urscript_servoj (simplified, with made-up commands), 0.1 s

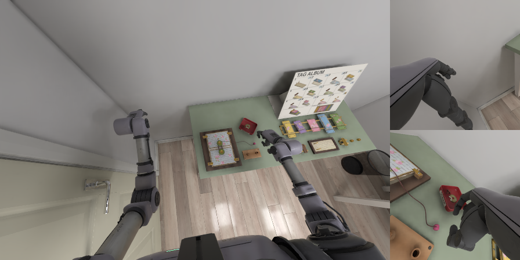R joints -15 37 92 41 -40 -6, 397 -479 75, 0 0 -100, 100 9 0, 11, tips 16 28 108, 23 65 109, 5 44 74, -11 40 66, -27 37 59. L joints 18 -5 91 -5 -71 0, 580 240 196, 0 0 -100, -100 0 0, 96, tips 15 12 123, 26 -105 124, 5 -106 125, -16 -106 122, -40 -102 103. Torso joints 703. Base. Camera 215 -9 905, 36 -6 -93, -15 -99 0
right: servoj([-0.2624, 0.6483, 1.6106, 0.7079, -0.6943, -0.1022])
right: rq_move(225)
right: set_thumb([0.016, 0.028, 0.108])
right: set_index([0.023, 0.065, 0.109])
right: set_middle([0.005, 0.044, 0.074])
right: set_ring([-0.011, 0.040, 0.066])
right: set_little([-0.027, 0.037, 0.059])
left: servoj([0.3083, -0.0813, 1.5798, -0.0801, -1.2427, -0.0007])
left: rq_move(0)
left: set_thumb([0.015, 0.012, 0.123])
left: set_index([0.026, -0.105, 0.124])
left: set_middle([0.005, -0.106, 0.125])
left: set_ring([-0.016, -0.106, 0.122])
left: set_little([-0.040, -0.102, 0.103])
set_torso([0.703])
set_base([0.000, 0.000, 0.0000])

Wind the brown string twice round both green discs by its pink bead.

right: servoj([-0.3141, 0.7309, 1.7175, 0.7053, -0.7197, 0.0098])
right: set_thumb([0.015, 0.028, 0.108])
right: set_index([0.022, 0.065, 0.109])
right: set_middle([0.005, 0.043, 0.073])
right: set_ring([-0.012, 0.040, 0.066])
left: servoj([0.3083, -0.0815, 1.5801, -0.0813, -1.2424, -0.0009])
set_base([0.000, 0.000, 0.0001])
